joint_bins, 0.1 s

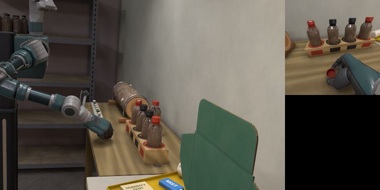R joints 119 121 -138 108 -88 26 -158, 386 -440 21, 30 54 -79, 88 -48 1, 16, tips 15 25 125, 15 69 126, 6 44 67, -10 41 60, -21 40 54. Torso joints 734. Base. Camera 201 -1799 489, 24 95 -20, 97 -23 7

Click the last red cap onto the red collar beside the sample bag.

119 122 135 135 96 134 157 4 128 128 128 128 128 128 128 128 128 128 128 128 128 128 128 128 128 128 128
